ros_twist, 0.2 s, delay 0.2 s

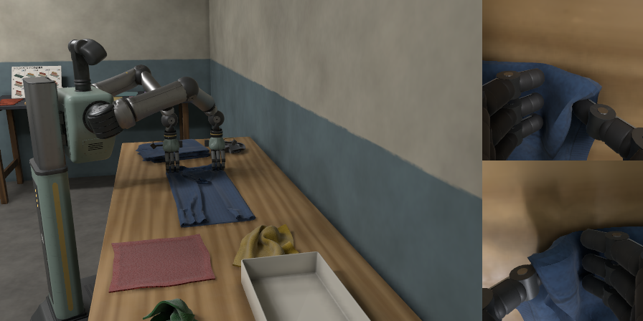R 623 -75 18, -3 -5 -100, -34 -94 6, 24, tips 0 -17 141, 23 24 145, 0 25 145, -23 24 145. L 425 7 19, -2 -6 -100, 34 94 -6, 24, tips 0 18 141, 23 -24 145, 0 -24 145, -23 -25 145. Base. Camera -360 -1896 674, 50 82 -29, 85 -52 0

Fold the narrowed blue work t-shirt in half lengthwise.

right_twist: {linear: {x: -0.003, y: -0.009, z: -0.003}, angular: {x: 0.00, y: 0.00, z: 0.00}}
right_gripper: {position: 0.020}
right_thumb: {thumb_x: 0.000, thumb_y: -0.005, thumb_z: 0.004}
right_index: {index_x: 0.000, index_y: 0.001, index_z: 0.007}
right_middle: {middle_x: 0.000, middle_y: 0.003, middle_z: 0.006}
right_ring: {ring_x: 0.000, ring_y: 0.001, ring_z: 0.006}
left_twist: {linear: {x: -0.005, y: -0.008, z: -0.006}, angular: {x: 0.00, y: 0.00, z: 0.00}}
left_gripper: {position: 0.019}
left_thumb: {thumb_x: 0.000, thumb_y: 0.012, thumb_z: 0.009}
left_index: {index_x: 0.000, index_y: -0.005, index_z: 0.006}
left_middle: {middle_x: 0.000, middle_y: -0.004, middle_z: 0.005}
left_ring: {ring_x: 0.000, ring_y: 0.000, ring_z: 0.006}
cmd_vel: {linear: {x: 0.000, y: 0.000}, angular: {z: 0.00}}
